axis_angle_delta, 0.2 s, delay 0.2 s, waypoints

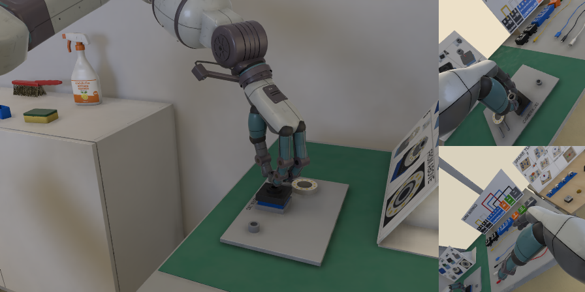R 701 -41 281, -9 93 -36, 93 -5 -36, 119, tips 21 -14 152, 30 130 154, 6 130 155. L 481 633 82, 0 0 -100, -100 0 0, 15, tips 21 -38 153, 33 -74 155, 8 -73 154. Camera 942 123 406, -72 59 -37, 64 76 -4

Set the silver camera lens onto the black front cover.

left position: -0.1 0.0 -0.1; rotation: -0.95 0.13 -0.28 0.4; gripper: 0.1; thumb: 0.1 -0.9 -0.3; index: -0.1 0.6 -0.2; middle: 0.0 0.3 -0.2
